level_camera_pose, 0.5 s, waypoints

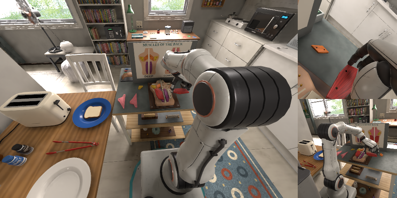R 239 519 558, 0 100 1, 98 0 22, 74, tips 21 2 176, 22 131 178, 9 63 92, -14 60 81, -31 59 74. Base. Camera 1392, 0 75 66, 100 0 0
R560630389500600501598500522074t500500500i500500500m500500500r500500500l500500500 B500500500

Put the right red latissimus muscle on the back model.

R555630389500600500599500485059t500507500i500493500m500499501l501500500
